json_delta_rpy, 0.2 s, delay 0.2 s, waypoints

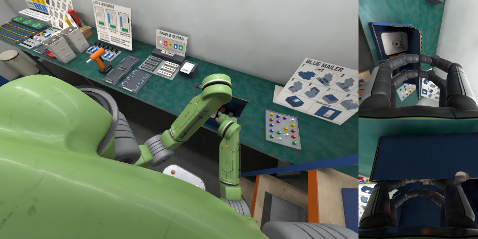R 536 -58 79, 71 3 -71, -4 100 0, 0, tips 18 -7 130, 18 5 131, -18 6 131, -18 -6 131. L 514 51 275, 68 3 -73, 73 3 68, 0, tips 18 7 130, 18 -6 130, -18 -6 131, -18 5 130. Base. Camera 89 30 720, 42 22 -88, 46 -89 0

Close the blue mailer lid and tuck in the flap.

{"right": {"rotation": {"roll": 0.0, "pitch": 0.2, "yaw": 0.1}, "thumb": {"thumb_x": 0.0, "thumb_y": 5.1, "thumb_z": -2.9}, "index": {"index_x": 0.0, "index_y": -9.0, "index_z": -5.0}, "middle": {"middle_x": 0.0, "middle_y": -8.9, "middle_z": -5.9}, "ring": {"ring_x": 0.0, "ring_y": 9.2, "ring_z": -5.8}}, "left": {"position": {"x": -6.7, "y": 2.1, "z": -20.0}, "rotation": {"roll": 0.1, "pitch": 0.1, "yaw": 0.0}, "thumb": {"thumb_x": 0.0, "thumb_y": -8.3, "thumb_z": -5.6}, "index": {"index_x": 0.0, "index_y": 13.6, "index_z": -9.1}, "middle": {"middle_x": 0.0, "middle_y": 15.8, "middle_z": -10.1}, "ring": {"ring_x": 0.0, "ring_y": -15.2, "ring_z": -9.8}}, "base": {"forward": -0.3, "left": -0.1, "turn_left": 0.0}}
